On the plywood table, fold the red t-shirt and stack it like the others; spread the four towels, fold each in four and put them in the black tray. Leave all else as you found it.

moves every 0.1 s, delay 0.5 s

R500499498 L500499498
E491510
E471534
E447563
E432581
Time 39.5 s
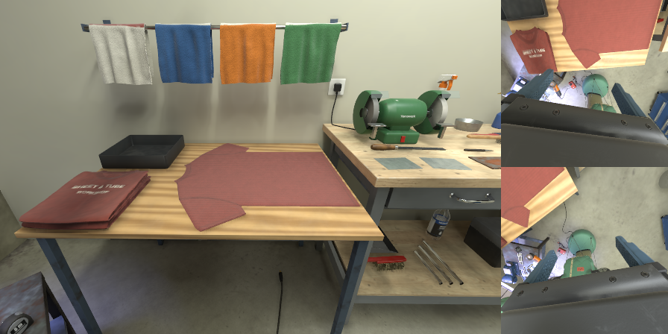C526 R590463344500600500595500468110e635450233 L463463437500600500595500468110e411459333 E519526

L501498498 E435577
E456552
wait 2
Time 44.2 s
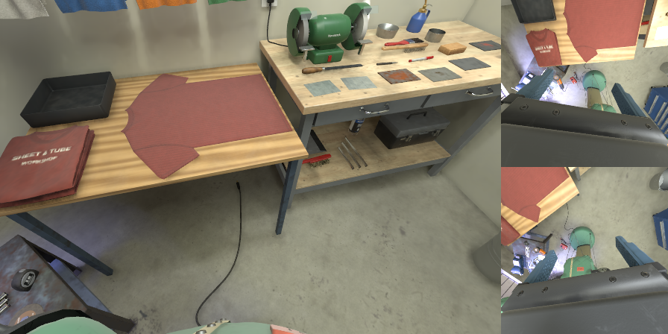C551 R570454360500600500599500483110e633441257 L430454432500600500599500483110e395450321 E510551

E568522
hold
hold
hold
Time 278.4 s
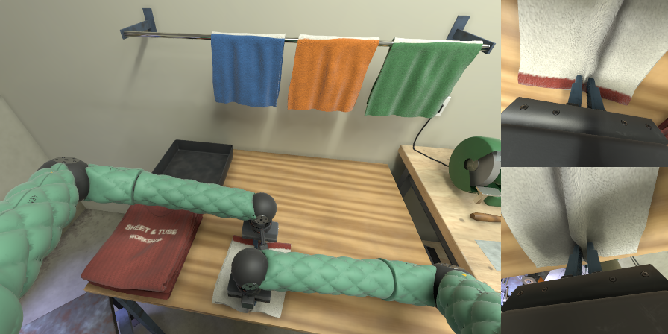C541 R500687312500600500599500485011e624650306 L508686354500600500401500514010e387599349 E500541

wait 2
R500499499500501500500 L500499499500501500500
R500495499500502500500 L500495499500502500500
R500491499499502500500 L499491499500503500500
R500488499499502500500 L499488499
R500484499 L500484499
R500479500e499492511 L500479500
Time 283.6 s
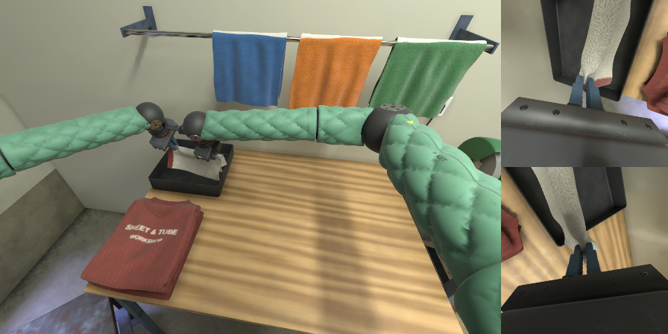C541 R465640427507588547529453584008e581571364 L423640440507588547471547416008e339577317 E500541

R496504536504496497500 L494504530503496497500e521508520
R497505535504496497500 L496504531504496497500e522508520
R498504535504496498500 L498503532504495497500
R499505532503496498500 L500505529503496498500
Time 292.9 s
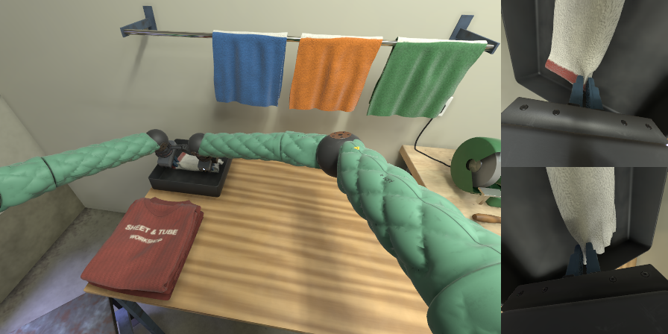C542 R458676446506591540513459590008e560589361 L415677452506592540486540409007e350592323 E500541

R500501490496500501500 L500501490495500501500
R499501491496500500500 L500501491495500501500
R500503492496500500500 L500502492496500501500
R500504493497500501500 L500504493497500500500
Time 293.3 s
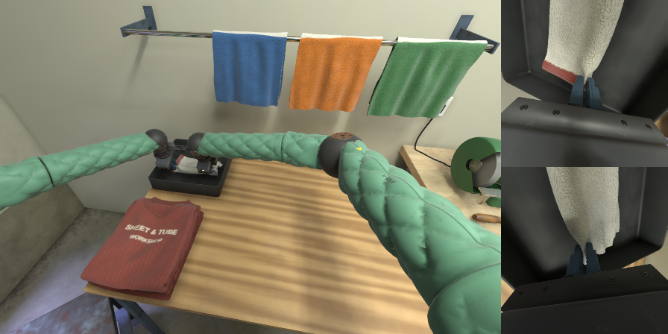C542 R457677441505594534514465593008e561590361 L414678448505594534486534407007e349592323 E500541

R501507494497500501500 L500507494497500500500
R501508495 L500508495e509505506
R501505497499500500500 L501505497
R501501498
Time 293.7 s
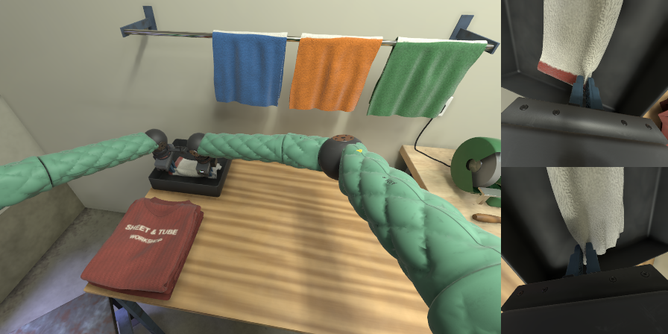C542 R456679438504596528514471595008e561592361 L413679444504596527486528405007e349591323 E500541

hold
hold
hold
hold
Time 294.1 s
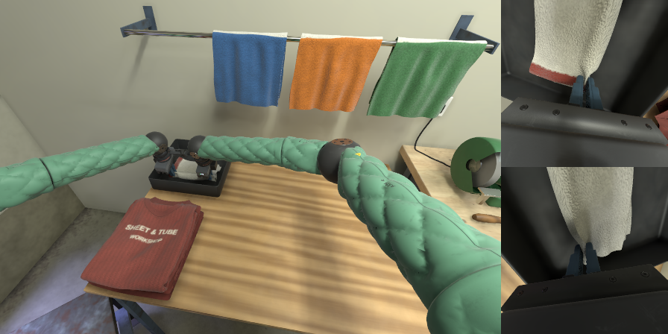C542 R456682437504596526514474595008e560594360 L413682443504597526486526404007e350592323 E500541

hold
R501488503 L501490502
R502478507 L501479506
R503474510e490489503 L502474509
R503475511501501500500 L503474511
R503474513 L503475513501500500500
R503476514501500500500 L503475515
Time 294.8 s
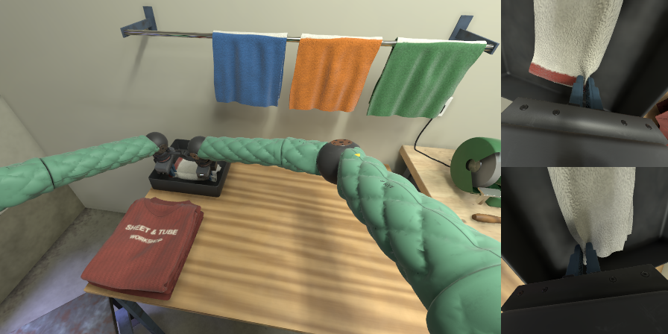C542 R456682437504596526514474595008e560594360 L413682443504597525486526404007e350592323 E500541

R504477517502500499500 L503477517503500500500
R504477521504500499500 L504477520504500500500e515496514
R504477525505500500500 L505477524505500500500e518496517
R505478527505500500500 L506476528505500500500e522498519
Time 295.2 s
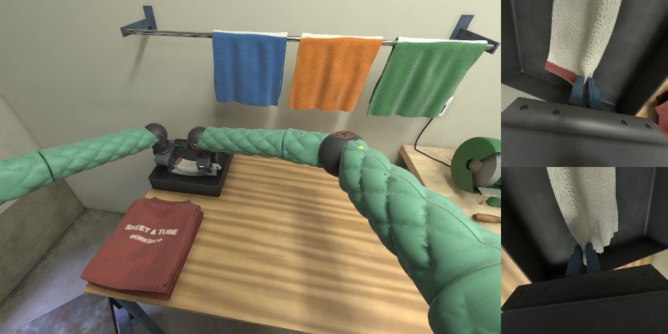C542 R457671442504596527515473595008e560587362 L414672448504597525486526404007e351588326 E500541

R506481526505500499500 L505482527505500499500e523502519
R505484526505500499500 L505484526505500499500e523502518
R504489524504500499500 L504489524504500500500e524503517
R505492522503500500500 L504491523503500500500
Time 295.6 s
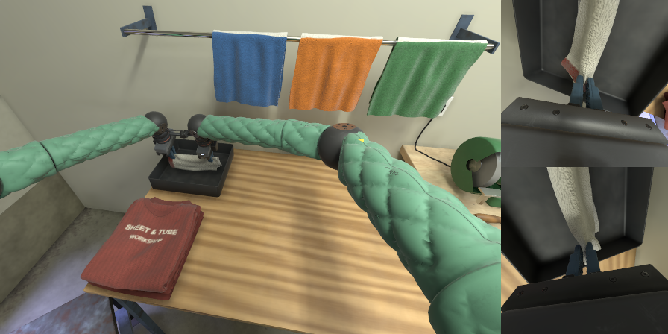C542 R458662450505595530514469594008e559582363 L415663456504595530486530406007e354585330 E500541

R505494521503500500500 L505494522503500500500
R505495519503500500500 L505496519503500500500
R503496511 L503497511
hold
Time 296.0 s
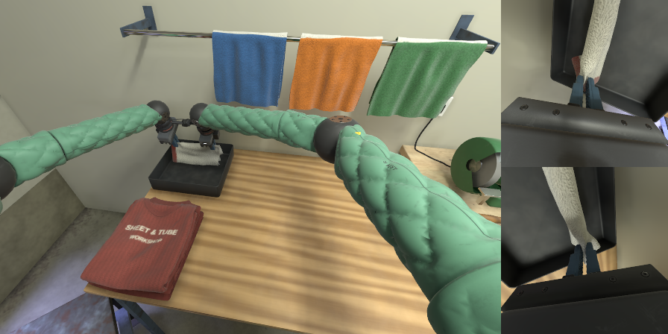C542 R460656462506593536514463592008e554579363 L417656468505593536486536408007e360583335 E500541

R500498498
hold
R501498498501500500500
L502498499
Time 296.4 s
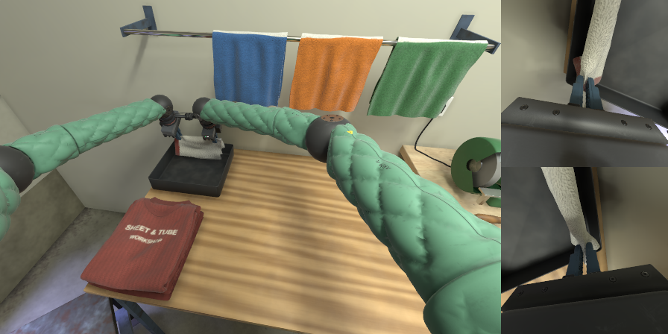C542 R461654471506592539514460591008e549579362 L418655477506592539486539409007e366584339 E500541

R501498499501500500500 L502498499501500500500
L502497499
L501497498
hold
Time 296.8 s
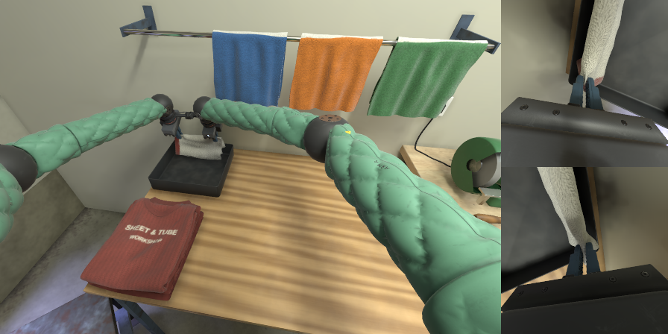C542 R461654472506592540514460591008e550579363 L418655478506592539486540409007e366584339 E500541

hold
hold
hold
hold
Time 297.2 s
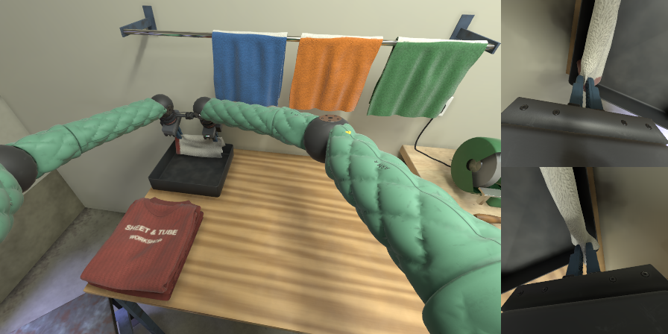C542 R461654472506591540514460590008e549579362 L418654478506592540486540409007e366584339 E500541

hold
hold
hold
hold
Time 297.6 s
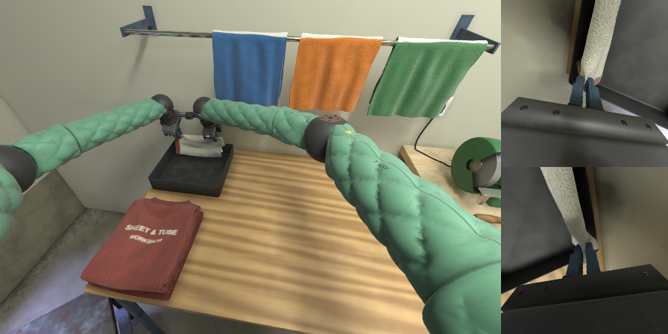C542 R461654472506591540514459590008e550579363 L418654477506592540486540409007e366584339 E500541

hold
hold
hold
hold
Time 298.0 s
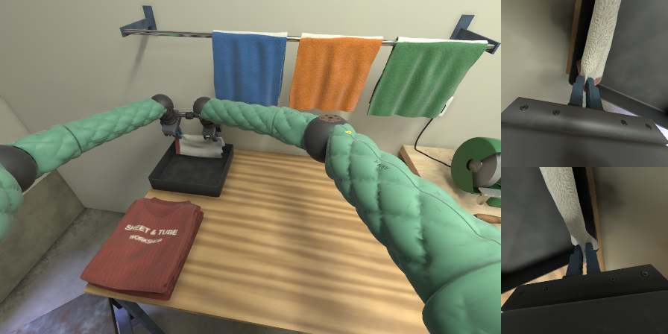C542 R461654472506591540514459590008e550579362 L418654477506592540486540409007e366584339 E500541

hold
hold
R501503498499500500500 L501502499499500500500
R501508497497500501500 L501507498497499500500
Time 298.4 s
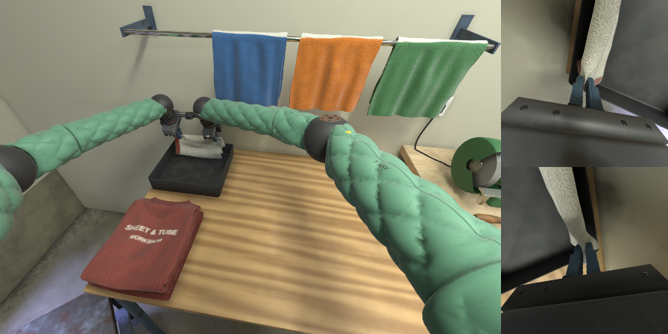C542 R461654472506591540514459590008e550579362 L418654477506592540486540409007e366584339 E500541

R501510496496500501500 L501509497496499500500
R502509495496500501500 L501508497496500501500
R500507490497500500500 L500507492497500501500
R500506485497500500500e486507496 L500506486497500501500
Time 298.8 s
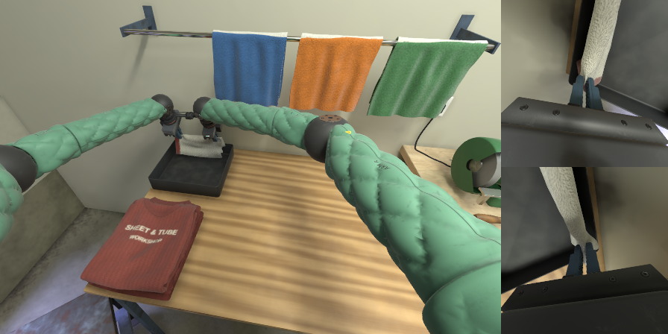C542 R461654472506591540514460590008e549579362 L418655477506592540486540409007e366584339 E500541

R498506480 L497505479
R498505477498500501500 L497504476498500500500e496505496
R497506474 L497506474e494505494
R498505475 L498506476
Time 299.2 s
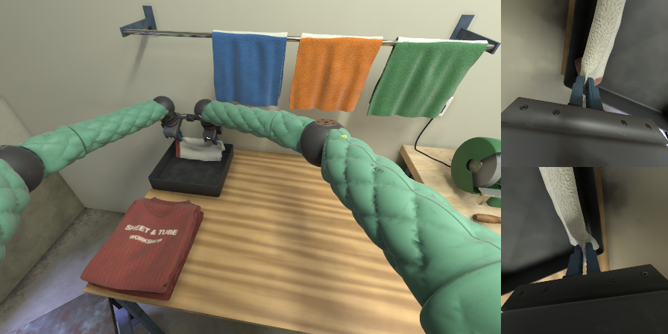C542 R461660469505594534514466593008e547582361 L418660476505594534487534407007e368585340 E500541

R498507475 L497507475
R497508474 L497508474
R497510475501500500500 L498509475501500500500
R497511476502500499500 L498510477
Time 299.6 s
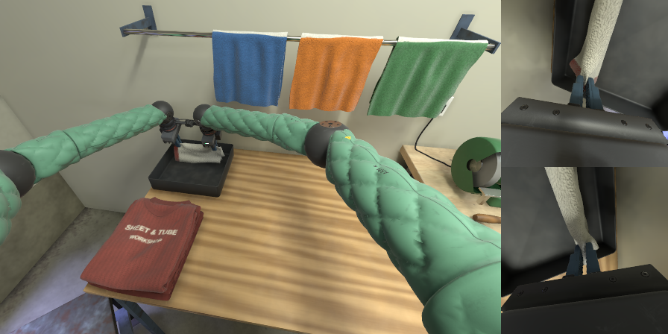C542 R460663462504595531514469594008e553583362 L417663468505595531486531406007e362586335 E500541

R498512477502500499500e494510498 L498512477502500500500
R499513479e494509498 L498514479
R499514482502500500500 L498514482502500499500
R499516483502500500500 L498515483502500499500e498509495
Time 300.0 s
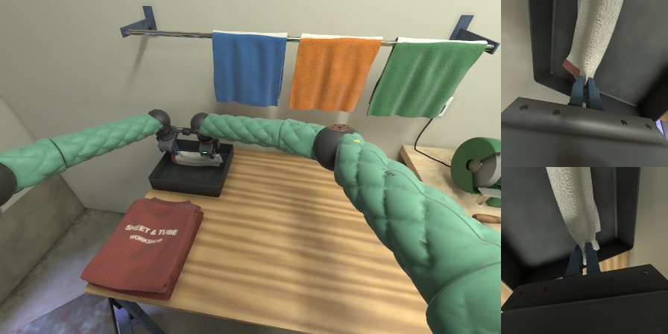C542 R458667450504595532514468594008e559586362 L415667457505595532487532406007e354588329 E500541

R499515485502500500500 L499514485502500500500e499507496
R499513488 L499512488502500500500
R499510490501500500500 L500511491
R499507493 L500508493
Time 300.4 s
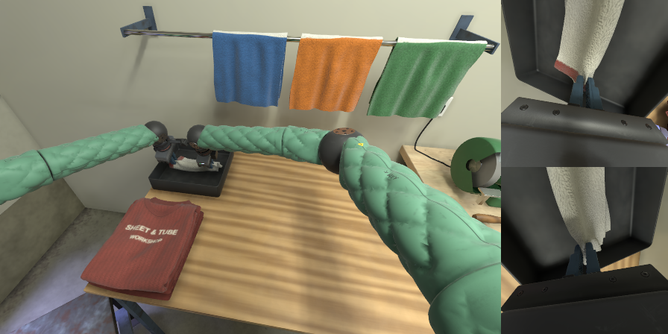C542 R457674442505594535514465593008e561588362 L414674448505594534487535407007e349590323 E500541

R500506495 L501505494
R501504496 L501503496
R501501497 L501501498
hold
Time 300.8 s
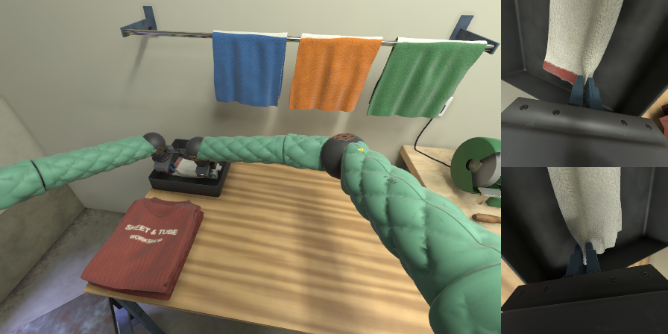C542 R456680437506593537514463592008e562592361 L413680443505593537487537408007e346592319 E500541

hold
R501498499500500500505 L500499498500500500503
R501497499500500500511 L500499498500501500512
R501497498499500500500 L500499497
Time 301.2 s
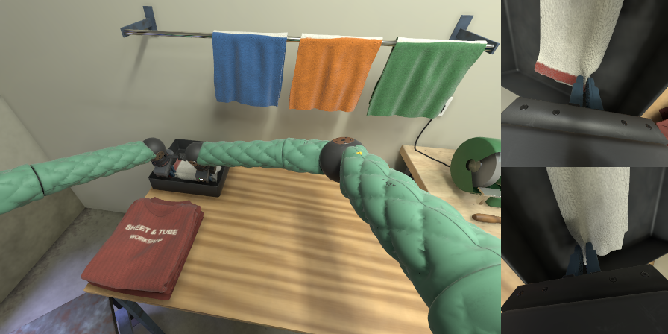C542 R456682436506593537514462592008e562593360 L413682442505593537487537408007e346593319 E500541

R500497497498500500509 L500498497498500501509
R500497496498500501500 L500497496
R500497495498500501500 L501496495498500500500
R501494494498500500500 L501493494498500500500
R500490494498500500500 L500489495498500500500
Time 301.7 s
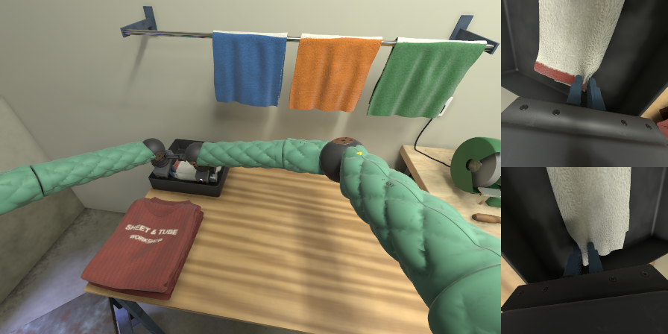C542 R456682435506593537514463592019e562593360 L413682442506593537486537408019e345593318 E500541

R501485494 L500485495498500501500
R500481494499500500503 L500481494498500501503
R500478495498500500500e494492502 L500478494
R501477495499500500505 L500477494499500500504
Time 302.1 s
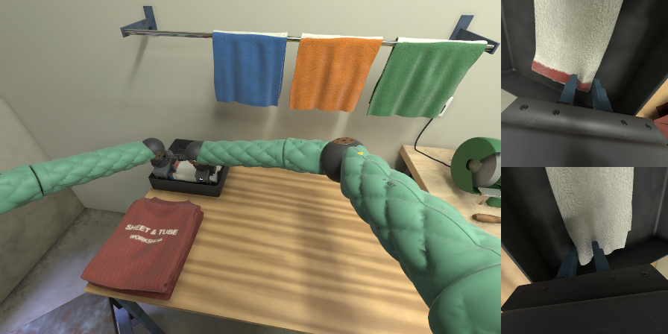C542 R456682434505594534514466593028e562593360 L413682440505594534486535407028e345592318 E500541

R501478495502500500500 L501478495502500500500
R501479495505500500507 L502478496505500499503
R503478496507500499500 L503479495507500499500e495495496
R504478495507500499503 L504478495507500499500
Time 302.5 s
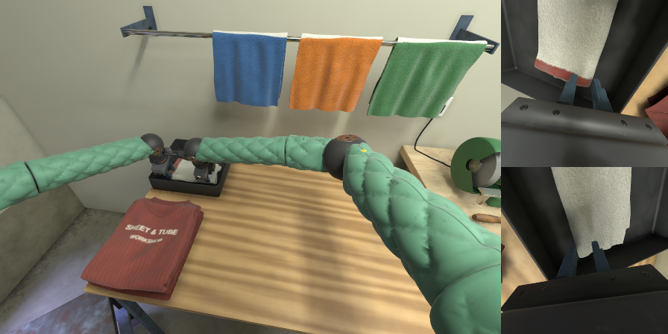C542 R455675432505595532514468594028e564589361 L412676438505595532486532406030e343589317 E500541

R504477495506500499500 L504477495507500499500
R505477496507500499500e501489502 L505476496507500499505
R506476496507500499500e502488502 L506476496507500499500
R506477496506500499500e500490502 L506477497506500499500
